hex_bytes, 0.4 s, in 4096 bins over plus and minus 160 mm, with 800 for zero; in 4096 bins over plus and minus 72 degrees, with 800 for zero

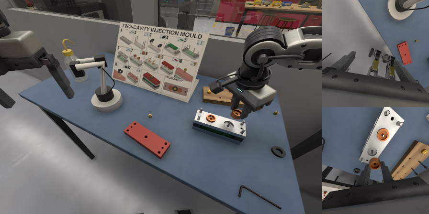R 251 296 275, 25 97 8, -32 0 95, 30. L -269 182 212, 0 100 0, 97 0 26, 110. Base. Camera 1253, 0 71 70, 100 0 0

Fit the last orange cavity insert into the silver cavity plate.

88D7CD8667FD804811D13800800800800800800000800800800
